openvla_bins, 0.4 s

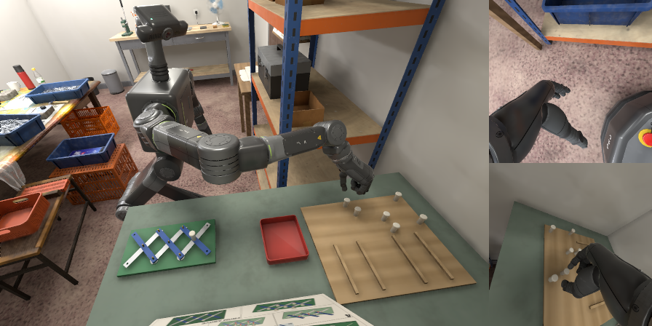R 339 83 695, 6 76 64, 91 22 -35, 14, tips 15 27 124, 15 68 126, 6 44 74, -10 40 66, -22 39 60. L -192 68 1683, -20 96 18, -59 3 -81, 96, tips 15 12 123, 21 -106 124, 4 -106 125, -13 -107 122, -28 -104 102. Base. Camera 1472, -6 -76 -65

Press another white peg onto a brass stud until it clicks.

129 137 142 128 127 127 38 128 128 128 128 128 128 128 128 128 128 128 128 128 128 128 128 128 128 128 128 128 255 128 128 128 128 128 128 128 128 128 128 128 128 128 128 128 128 128 128
